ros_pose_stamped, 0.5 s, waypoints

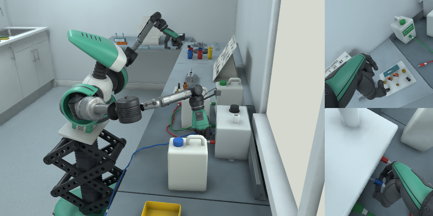R 664 -147 896, 27 36 -89, 9 -93 -35, 3, tips 19 34 106, 18 59 107, 7 45 62, -10 43 55, -22 43 50. L 419 438 1149, 0 0 -100, -100 -1 0, 18, tips 17 -24 106, 17 -70 108, 6 -43 74, -10 -40 66, -21 -39 59. Base. Camera 675 -1400 1600, -16 90 -41, 99 17 -2
right_pose: {position: {x: 0.6643, y: -0.1474, z: 0.8963}, orientation: {x: -0.973, y: -0.019, z: -0.140, w: 0.181}}
right_gripper: {position: 0.0031}
right_thumb: {thumb_x: 0.0189, thumb_y: 0.0339, thumb_z: 0.1057}
right_index: {index_x: 0.0182, index_y: 0.0590, index_z: 0.1074}
right_middle: {middle_x: 0.0065, middle_y: 0.0450, middle_z: 0.0616}
right_ring: {ring_x: -0.0100, ring_y: 0.0431, ring_z: 0.0548}
right_little: {little_x: -0.0222, little_y: 0.0426, little_z: 0.0499}
left_pose: {position: {x: 0.4186, y: 0.4383, z: 1.1491}, orientation: {x: -0.709, y: 0.705, z: 0.000, w: 0.003}}
left_gripper: {position: 0.0181}
left_thumb: {thumb_x: 0.0171, thumb_y: -0.0238, thumb_z: 0.1062}
left_index: {index_x: 0.0168, index_y: -0.0703, index_z: 0.1076}
left_middle: {middle_x: 0.0064, middle_y: -0.0435, middle_z: 0.0743}
left_ring: {ring_x: -0.0101, ring_y: -0.0398, ring_z: 0.0661}
left_little: {little_x: -0.0212, little_y: -0.0395, little_z: 0.0590}
base: {forward: 0.0000, left: 0.0000, turn_left: 0.000}

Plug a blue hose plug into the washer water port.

right_pose: {position: {x: 0.6711, y: -0.1467, z: 0.8951}, orientation: {x: -0.973, y: -0.019, z: -0.142, w: 0.181}}
right_gripper: {position: 0.0000}
right_thumb: {thumb_x: 0.0206, thumb_y: 0.0500, thumb_z: 0.0956}
right_index: {index_x: 0.0222, index_y: 0.0421, index_z: 0.0974}
right_middle: {middle_x: 0.0065, middle_y: 0.0450, middle_z: 0.0626}
right_ring: {ring_x: -0.0100, ring_y: 0.0431, ring_z: 0.0558}
right_little: {little_x: -0.0212, little_y: 0.0415, little_z: 0.0509}
left_pose: {position: {x: 0.4186, y: 0.4385, z: 1.1490}, orientation: {x: -0.709, y: 0.705, z: 0.000, w: 0.003}}
left_gripper: {position: 0.0184}
left_thumb: {thumb_x: 0.0170, thumb_y: -0.0238, thumb_z: 0.1062}
left_index: {index_x: 0.0168, index_y: -0.0701, index_z: 0.1076}
left_middle: {middle_x: 0.0064, middle_y: -0.0438, middle_z: 0.0747}
left_ring: {ring_x: -0.0103, ring_y: -0.0404, ring_z: 0.0663}
left_little: {little_x: -0.0209, little_y: -0.0395, little_z: 0.0591}
